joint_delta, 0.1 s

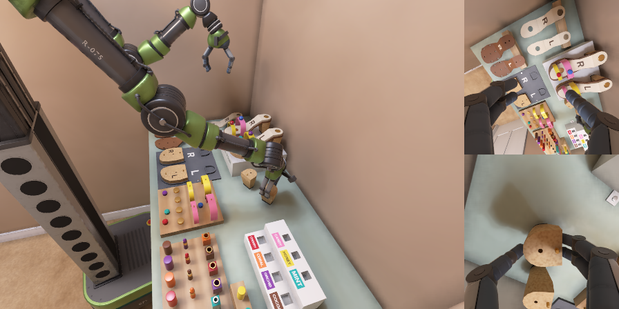R joints 20 28 39 41 -44 112, 628 -368 874, 0 0 -100, -91 -41 0, 50, tips 0 -33 145, 12 35 147, -12 35 146. L joints -11 24 105 19 -92 157, 604 80 1211, 0 0 -100, 75 -66 0, 74, tips 0 46 145, 12 -45 147, -12 -45 147. Torso joints 835. Base. Camera 188 -795 1539, 39 66 -64, 88 -47 5

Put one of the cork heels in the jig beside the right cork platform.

R500494519492490512485t500522494i500481496m500482496 L500500500500500500501t500500500i500500500m500500500 B500500500
